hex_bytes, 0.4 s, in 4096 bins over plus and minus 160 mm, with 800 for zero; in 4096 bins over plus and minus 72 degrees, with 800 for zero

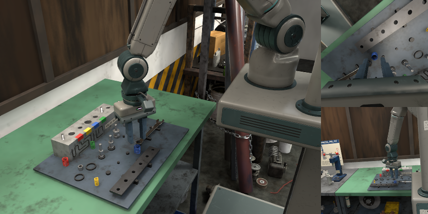R -70 485 712, 1 100 0, -84 1 -55, 31. Base. Camera 556, 0 47 88, 100 0 0

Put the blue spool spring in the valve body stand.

8067FF918800800800B7D800800800
